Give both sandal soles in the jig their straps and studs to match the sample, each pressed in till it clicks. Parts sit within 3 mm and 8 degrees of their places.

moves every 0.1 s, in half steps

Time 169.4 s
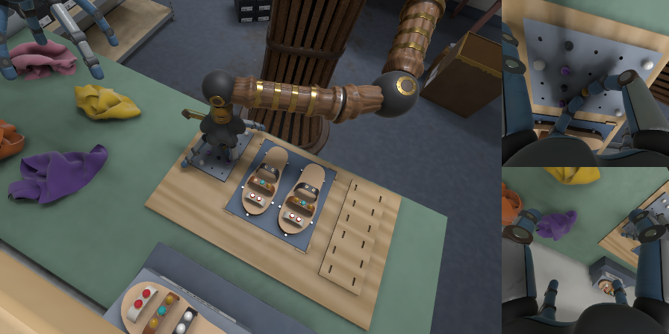C565 R406597362497596472580486442195t500390679i609500679m500609679r391500679e401566479 L489677350500600500450500587021t500521663i644500660m500480663r354500657e593607351

L503510502t500495500m500505500
L503504502
Lt500496501i503500497m500504501
Lt500496501m500504501
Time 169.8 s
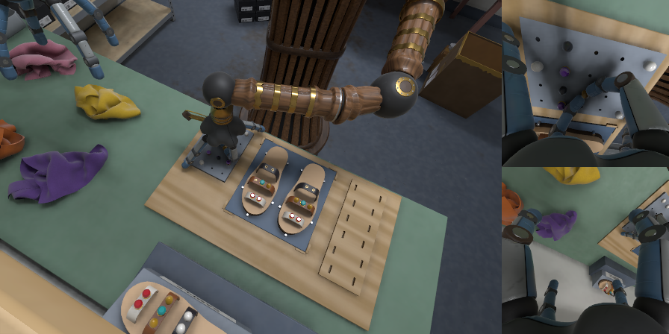C565 R406597362497596472580486442195t500390679i609500679m500609679r391500679e401566479 L489679350500600500450500587012t500515662i642500661m500484662r354500657e594608351

Lt500501500i503500497m500500499r501500501
Lt500501499i502500498m500500499r503500503
Lr504500503
Li502500498r504500503
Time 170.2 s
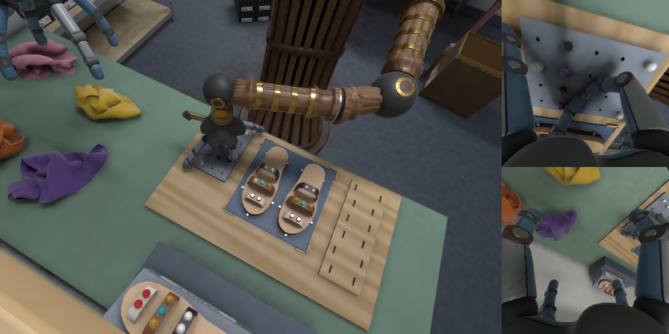C565 R406597362497596472580486442195t500390679i609500679m500609679r391500679e401566479 L489679350500600500450500587011t500515662i641500662m500485662r356500659e594608351

L502498501i502500498m500501500r503500503
L502490501t500499500i500500499m500502499r504500503
L502476501i499500500r506500505e493484497
L502456501i499500500r507500505e495472493
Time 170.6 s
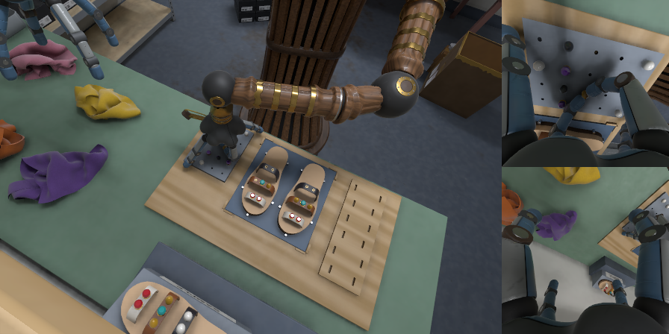C565 R406597362497596472580486442195t500390679i609500679m500609679r391500679e401566479 L489677350500600500450500587011t500515662i636500666m500485662r362500664e594606351

L504438501t500498499i501500499r507500505
L511430493500504500500r506500504
L518434481500508500500i504500497r505500503
L529444464501514498500m500503499
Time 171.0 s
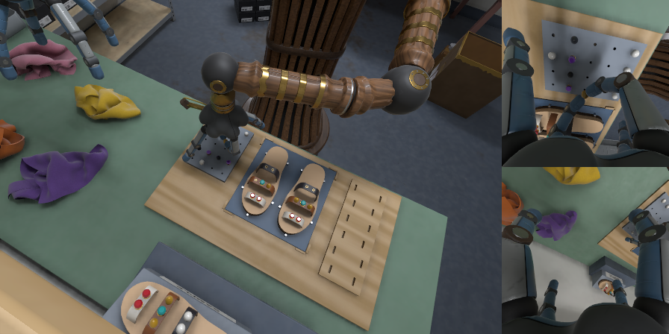C565 R406597362497596472580486442195t500390679i609500679m500609679r391500679e401566479 L491663348500600500453500588011t500515662i633500669m500485662r369500669e595600348

L540458450501520498500i504500497r502500501e528468484
L550474437500522500500
L555490434500524500500
L555498431500526500500
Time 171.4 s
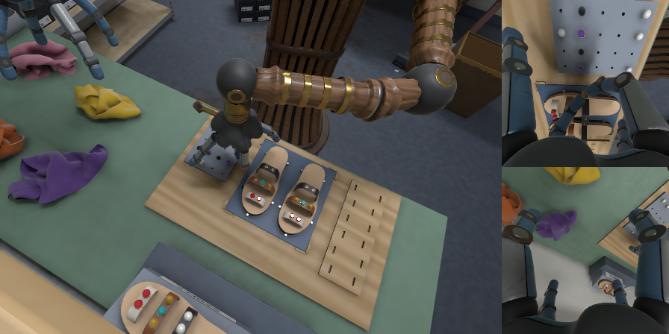C565 R406597362497596472580486442195t500390679i609500679m500609679r391500679e401566479 L499657336500600500466500594010t500515662i634500668m500485662r371500670e605595344

L554498433500526500500
L550498437500524500500e533486491
L545498444498520499500
L534498461498514499500
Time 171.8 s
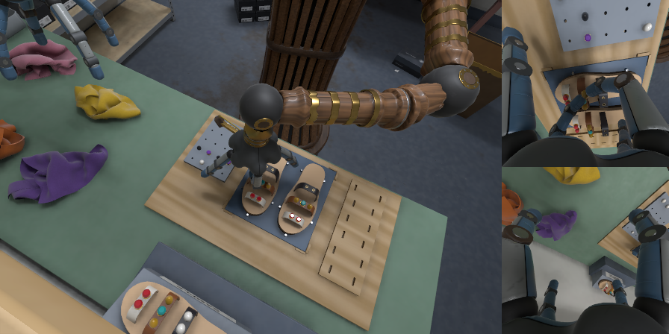C565 R406597362497596472580486442195t500390679i609500679m500609679r391500679e401566479 L511657320500600500487500599010t500515662i634500668m500485662r371500670e613593342

L523502477500510500500
L512502489
L505502497
L502504501498500499500
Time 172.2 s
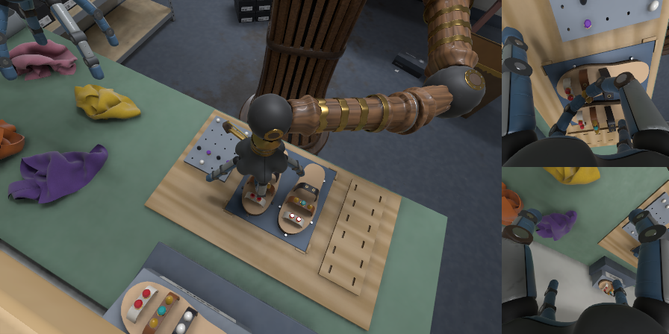C565 R406597362497596472580486442195t500390679i609500679m500609679r391500679e401566479 L514658316500600500492500600010t500515662i634500668m500485662r371500670e616594342

hold
L503502502
L503500502
hold
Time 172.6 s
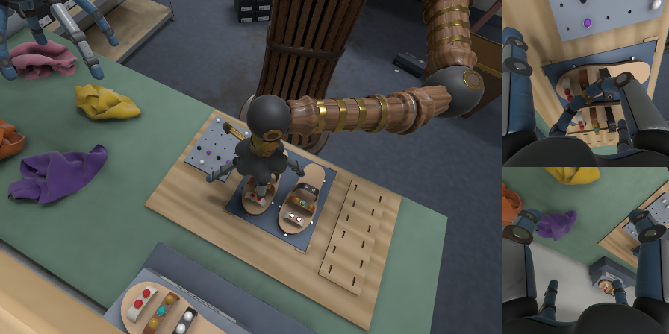C565 R406597362497596472580486442195t500390679i609500679m500609679r391500679e401566479 L514659316501600500492500600010t500515662i634500668m500485662r371500670e615594342

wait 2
L502500501
L502506501
L502510501
L502508501
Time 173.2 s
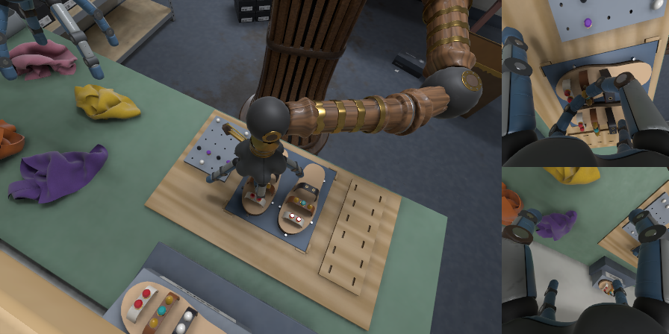C565 R406597362497596472580486442195t500390679i609500679m500609679r391500679e401566479 L514660316501600500492500600010t500515662i634500668m500485662r371500670e615595342

L502508501
L502508504
L503508502
L502508501
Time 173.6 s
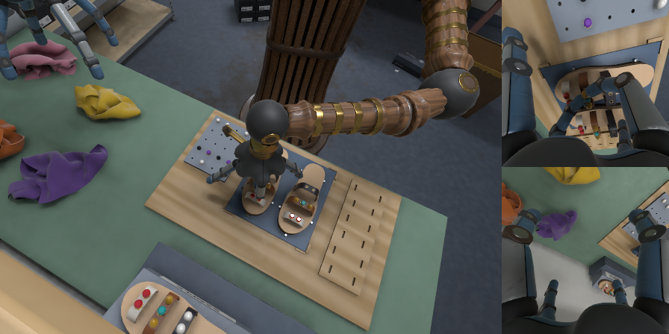C565 R406597362497596472580486442195t500390679i609500679m500609679r391500679e401566479 L514663317501600500492500600010t500515662i634500668m500485662r371500670e615596342

L502508501
L502506501
L502506501
L502506501
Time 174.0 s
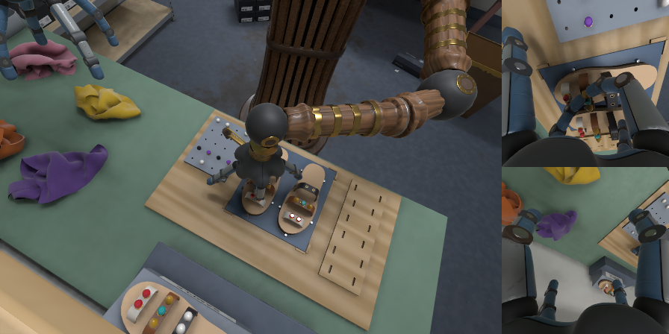C565 R406597362497596472580486442195t500390679i609500679m500609679r391500679e401566479 L514664316501600500492500600010t500515662i634500668m500485662r371500670e615597343

L503506502
L503506502
L503506502
hold
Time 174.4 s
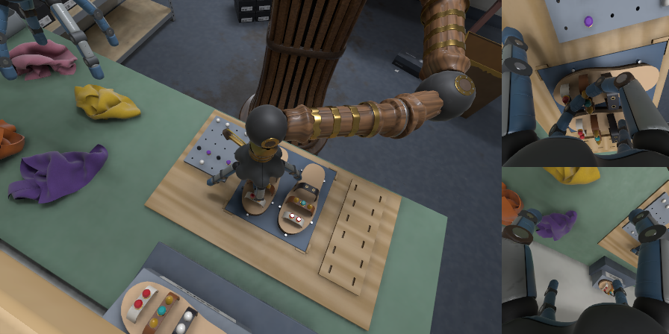C565 R406597362497596472580486442195t500390679i609500679m500609679r391500679e401566479 L514666316500600500492500600010t500515662i634500668m500485662r371500670e615598343

hold
L502500501t500499500i501500499m500502499
L502498501t500499500i501500500m500501500
L503498502t500501500i501500500m500499500
L503496502t500502500m500498500
L503492502t500503500m500498500
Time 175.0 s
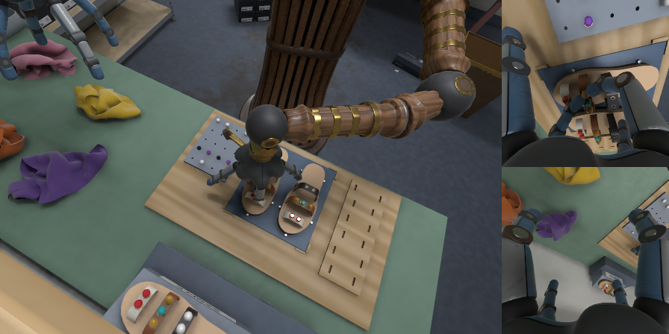C565 R406597362497596472580486442195t500390679i609500679m500609679r391500679e401566479 L514666316501600500492500600011t500516662i634500667m500484662r371500670e615598343

L502484501t500500499m500500499
L502474501t500503500i503500498m500497500r496500498e494482498
L502470504i507500494m500496500r490500493
L502476507t500503501i510500492m500496501r488500491
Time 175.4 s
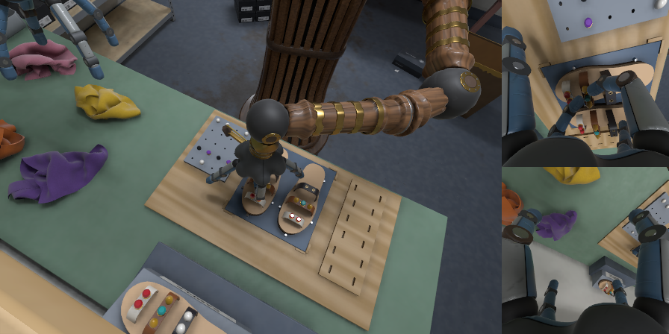C565 R406597362497596472580486442195t500390679i609500679m500609679r391500679e401566479 L514661317500600500492500600018t500519662i635500666m500482662r367500668e615595342

L500486513r489500492
L498494532i507500494r492500494
L496498553
L493498576r499500499e496508502
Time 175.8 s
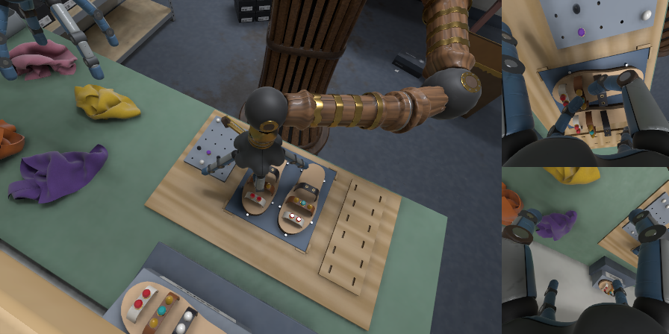C565 R406597362497596472580486442195t500390679i609500679m500609679r391500679e401566479 L513659323500600500492500600021t500520663i644500660m500480662r355500659e616596342

L490498592i502500498r499500498e493508502
L489498601i503500497e486512504
L487498602r496500496e482514506
L489500601r497500497e477514507
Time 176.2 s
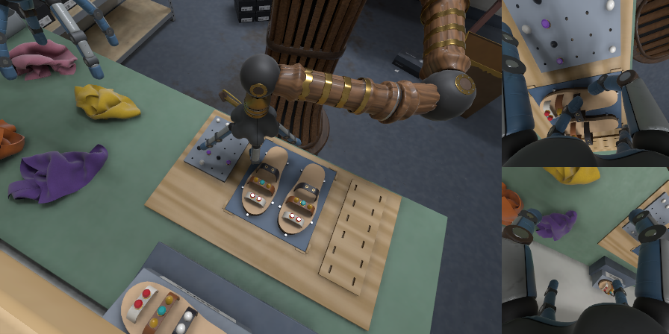C565 R406597362497596472580486442195t500390679i609500679m500609679r391500679e401566479 L510659344500600499492501600021t500520663i644500660m500480662r359500662e614598343

L489504597r497500497e477512507
L492510581r497500497
L494518562r497500497
L496530537r497500497
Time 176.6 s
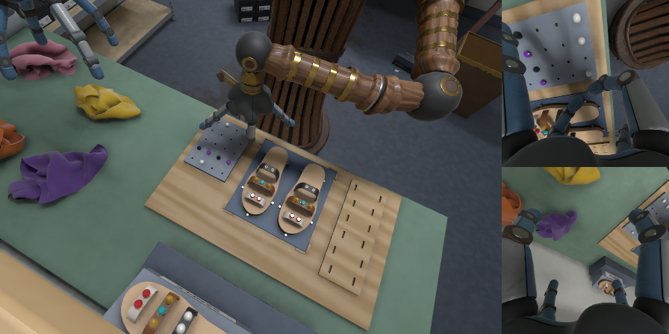C565 R406597362497596472580486442195t500390679i609500679m500609679r391500679e401566479 L508661361500600499492501600021t500520663i644500660m500480662r360500663e610601345

L499536520
L502536507r497500497
L503530502r497500497
L503518502r496500497
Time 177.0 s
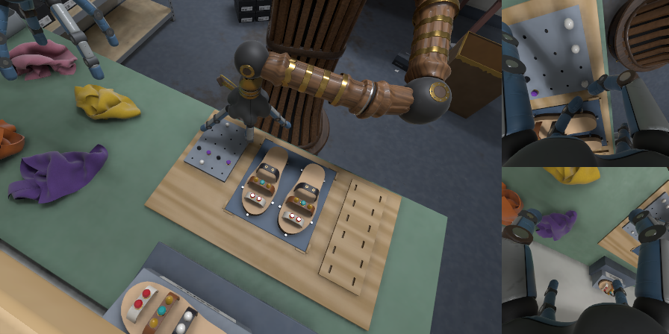C565 R406597362497596472580486442195t500390679i609500679m500609679r391500679e401566479 L508670364501600500492500600021t500520663i644500660m500480662r363500665e610606346

L502508501r495500496
hold
Lr495500496
Lr495500496
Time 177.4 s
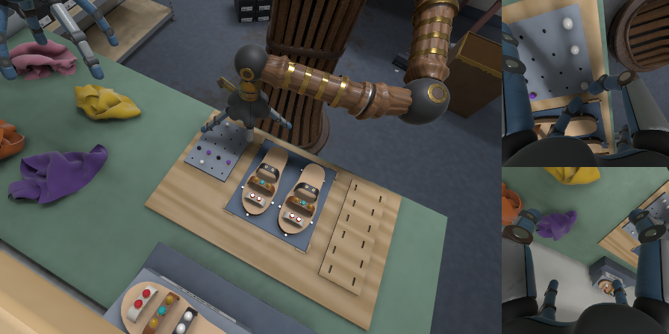C565 R406597362497596472580486442195t500390679i609500679m500609679r391500679e401566479 L507671364501600500492500600021t500520663i644500660m500480662r359500662e610607346

hold
L502500501
L502508501r498500498e497498500
L500518503
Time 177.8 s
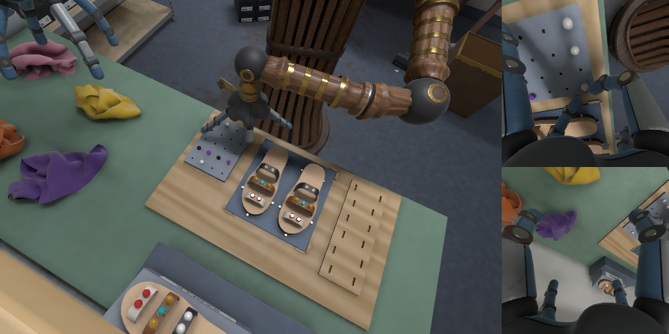C565 R406597362497596472580486442195t500390679i609500679m500609679r391500679e401566479 L507672364500600500492500600021t500520663i644500660m500480662r356500660e610607346

L502526501
L502528501r497500497
L502522501
L500516503t500498500i502500498m500502500r498500498
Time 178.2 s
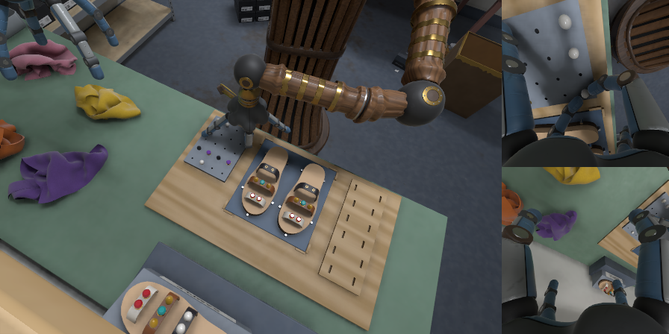C565 R406597362497596472580486442195t500390679i609500679m500609679r391500679e401566479 L507678364501600500492500600021t500520663i644500660m500480662r356500660e610610347

L502510501t500495500m500504500
Lm500505500
Lt500496501i503500497m500504501
Lt500501500m500499500
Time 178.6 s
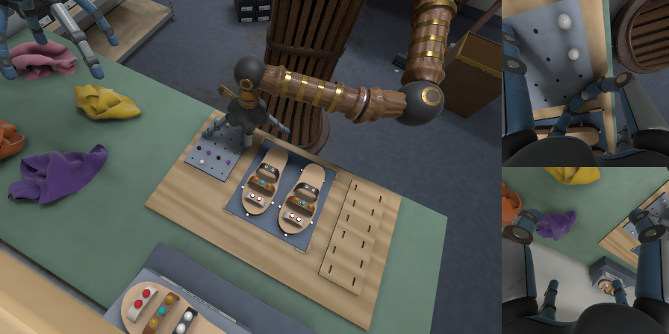C565 R406597362497596472580486442195t500390679i609500679m500609679r391500679e401566479 L507679364500600500492500600012t500515663i642500661m500484663r357500661e610610347

Lt500501500i502500498m500500499r498500498
Lt500500499r499500499
Li502500498
Li502500498
Lt500499500i501500499m500502500r499500499
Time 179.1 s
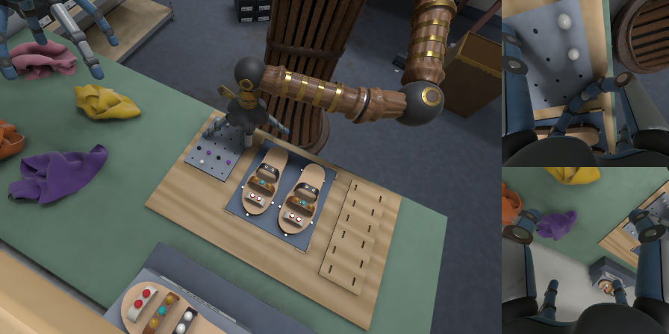C565 R406597362497596472580486442195t500390679i609500679m500609679r391500679e401566479 L507679364500600500492500600013t500516662i641500662m500483662r359500662e610610347

L503490502t500498500i499500500m500503499r501500500
L503476502i498500501r502500501
L502454501t500498499i499500501r501500501e493472492
L504436498i501500499r499500499e493462489
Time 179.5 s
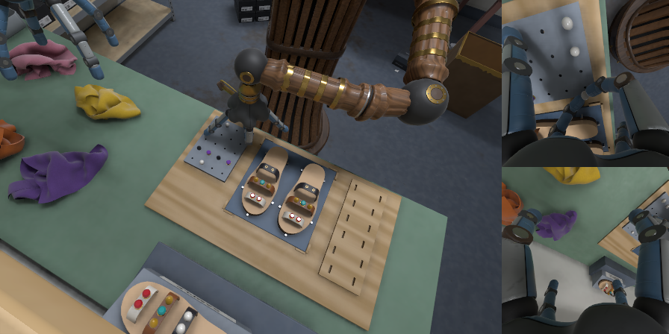C565 R406597362497596472580486442195t500390679i609500679m500609679r391500679e401566479 L507672364500600500492500600012t500515663i635500667m500484662r365500667e610607346

L510428490r498500498e502464488
L522430479i501500499e516464487
L538434459i497500502r503500502
L553440443i496500503r506500504
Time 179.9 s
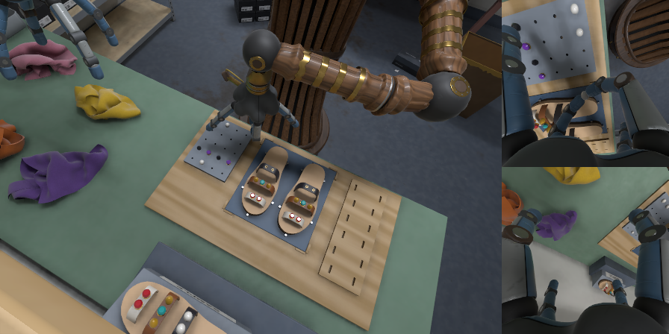C565 R406597362497596472580486442195t500390679i609500679m500609679r391500679e401566479 L512659359500600499492501600012t500515662i636500666m500484662r364500665e614599343

L563462430
L570482422
L571494421i499500501r503500502e568492495
L572498422e564490497
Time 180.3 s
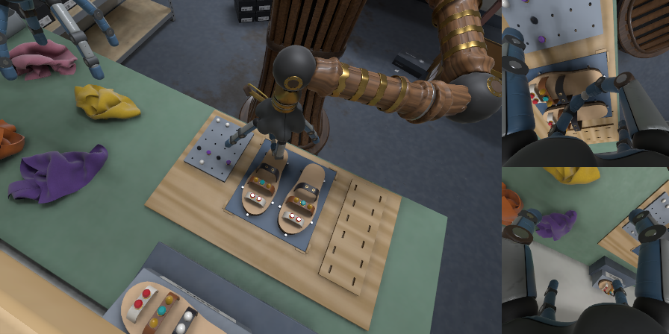C565 R406597362497596472580486442195t500390679i609500679m500609679r391500679e401566479 L528653340500600500492500600012t500515662i633500668m500484662r370500670e630597341

L572500422e560490499
L571500421i502500498
L571498421
L571498424
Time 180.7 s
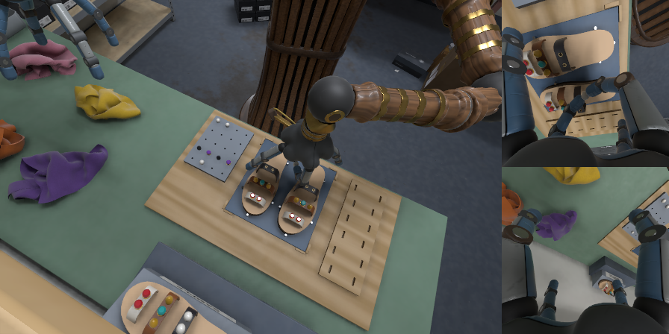C565 R406597362497596472580486442195t500390679i609500679m500609679r391500679e401566479 L544654322500600500492500600012t500515662i634500667m500484662r371500670e644596342

L567498428i498500501e545494505
L558498437i495500503e533490503
L542498454e519494502
L527500473e512496502
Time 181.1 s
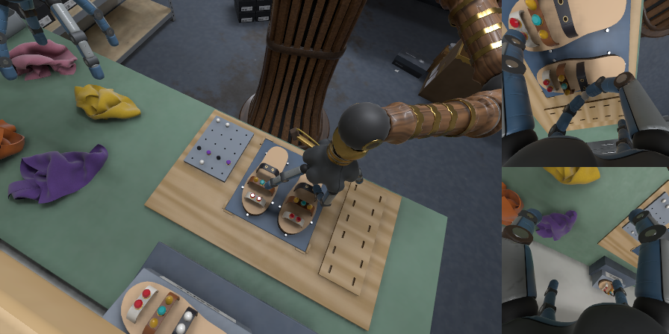C565 R406597362497596472580486442195t500390679i609500679m500609679r391500679e401566479 L554654310500600500492500600012t500515662i631500669m500484662r371500670e652595343

L514502488
L505504497
L502504501
L503502502
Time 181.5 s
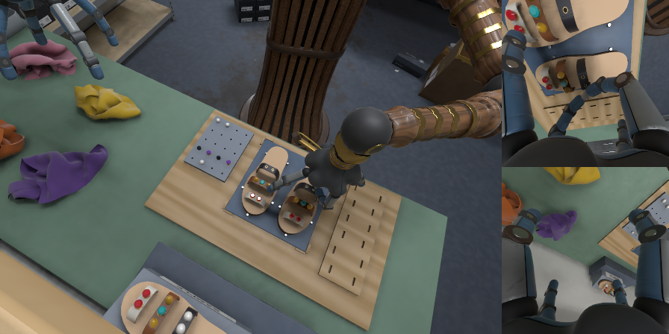C565 R406597362497596472580486442195t500390679i609500679m500609679r391500679e401566479 L556655308501600500492500600012t500515662i630500670m500484662r371500670e653595343

L503502502
hold
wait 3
L502500501
L502504501
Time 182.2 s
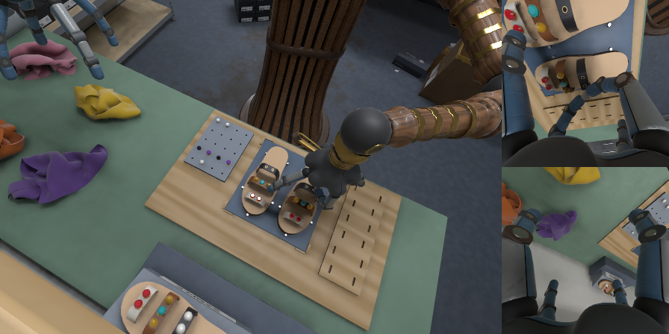C565 R406597362497596472580486442195t500390679i609500679m500609679r391500679e401566479 L556655308501600500492500600012t500515662i630500670m500484662r371500670e654595343

L500508503
L500510503
L502510501
L502510501
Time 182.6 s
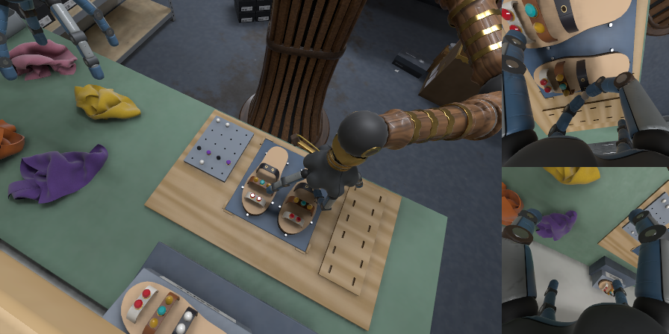C565 R406597362497596472580486442195t500390679i609500679m500609679r391500679e401566479 L555658308501600500492500600012t500515662i630500670m500484662r371500670e653596343

L502510501
L502508501
L503508502
L502508504
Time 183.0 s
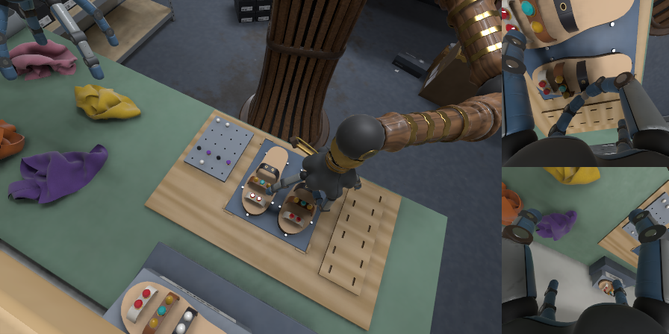C565 R406597362497596472580486442195t500390679i609500679m500609679r391500679e401566479 L555660308501600500492500600012t500515662i630500670m500484662r371500670e653598344

L502506504
L502506501
L502506501
L502506501
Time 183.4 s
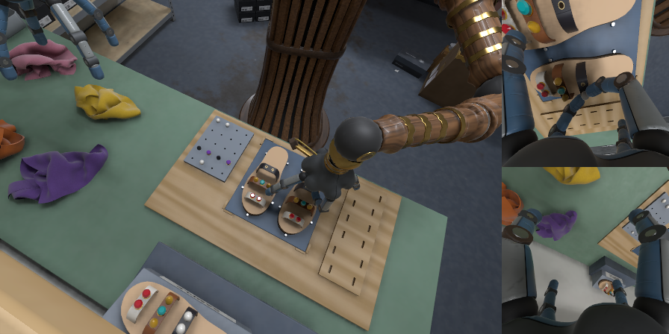C565 R406597362497596472580486442195t500390679i609500679m500609679r391500679e401566479 L555662308501600500492500600012t500515662i630500670m500484662r371500670e653599344

L502504501
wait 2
L502500501m500501500
L502498501t500500501m500501500
L502496501t500501500m500499500
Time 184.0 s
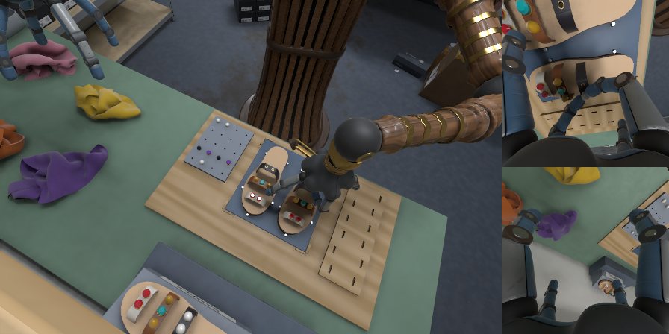C565 R406597362497596472580486442195t500390679i609500679m500609679r391500679e401566479 L555662308500600500492500600011t500515662i630500670m499484662r371500670e653599344

Lt500502500m500498500
L502494501
L502488501t500500499m500500499
L503484502t500503500i505500497m500498500r495500497e500486497
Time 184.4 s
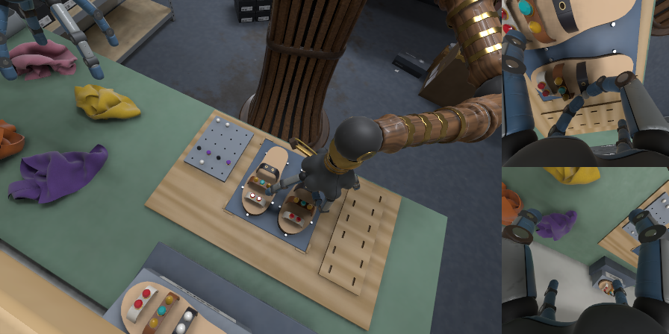C565 R406597362497596472580486442195t500390679i609500679m500609679r391500679e401566479 L555661308500600500492500600015t500517662i630500670m499482662r371500670e653598344

L503482502i510500493r489500493
L498486503t500504501i512500491m501497501r487500491
L491492505i510500492r490500492
L470496512i507500494r493500494
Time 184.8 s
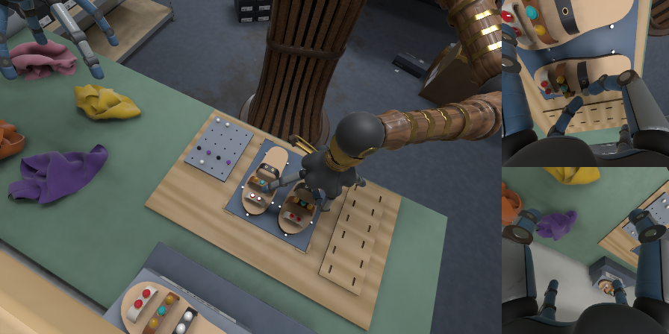C565 R406597362497596472580486442195t500390679i609500679m500609679r391500679e401566479 L554658308500600500492500600021t500520663i641500661m500480662r359500662e652596343

L448498520500502500500r495500496
L425500527500504500500i503500498e431498491
L408498532e419494492
L402498537499502502500e405494494
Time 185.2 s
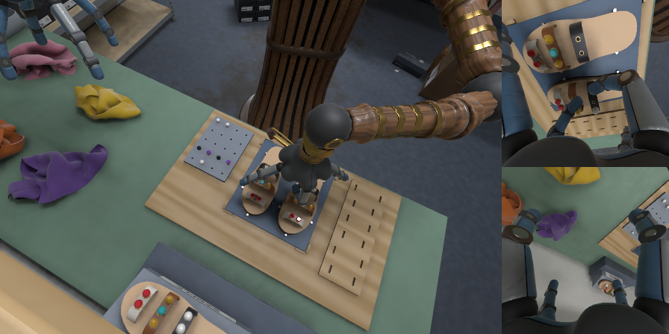C565 R406597362497596472580486442195t500390679i609500679m500609679r391500679e401566479 L541658313501600500493500600022t500521663i646500657m500479663r355500658e638596341

L399498537499504502500e406496499
L399498537e401494503
L399498537499502502500
L399498537499504502500
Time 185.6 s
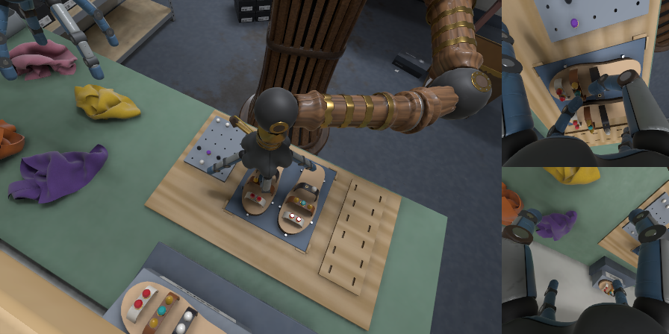C565 R406597362497596472580486442195t500390679i609500679m500609679r391500679e401566479 L518658320501600500495500600022t500521663i646500658m500479663r354500658e617594342

L399498537499504502500e398492519
L399498537499504502500e399488524
L399498537e397488530
L400500535499504502500
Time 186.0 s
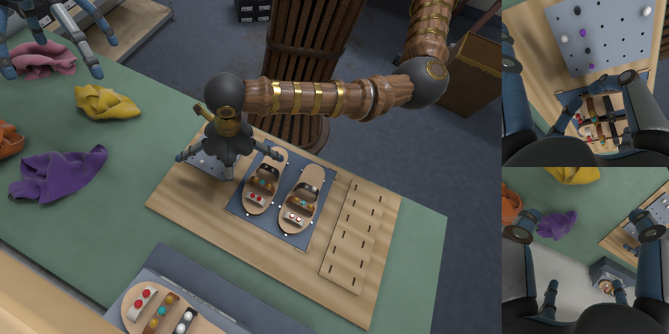C565 R406597362497596472580486442195t500390679i609500679m500609679r391500679e401566479 L492658329501600501498499600022t500521663i646500658m500479663r354500658e594592347

L407502533
L421510529498502503500
L440522521498502503500
L466534514e459508526
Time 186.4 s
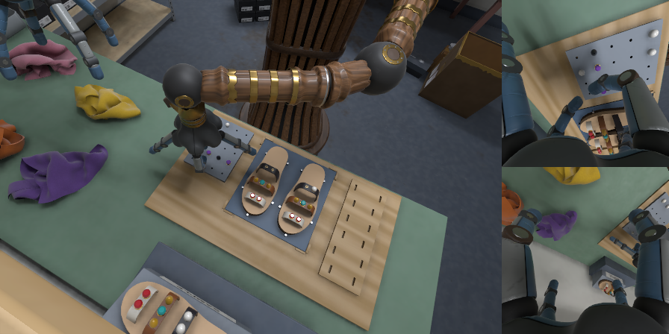C565 R405597362497596472580486442195t500390679i609500679m500609679r391500679e401566479 L475660335501600501500499600022t500521663i646500658m500479663r354500658e576592356

L487540507
L499538502
L504534501
L503520502
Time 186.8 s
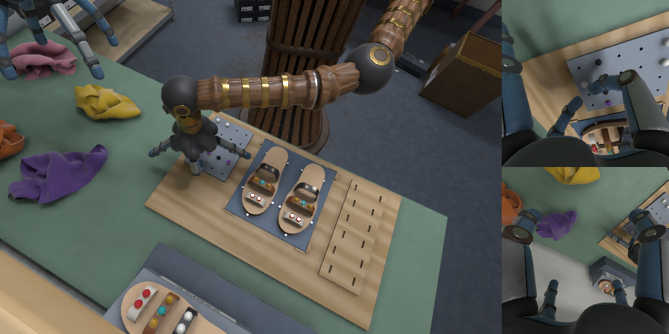C565 R406597362497596472580486442195t500390679i609500679m500609679r391500679e401566479 L471669336501600500500500600022t500521663i646500658m500479663r354500658e573595358

L502508501
hold
hold
hold
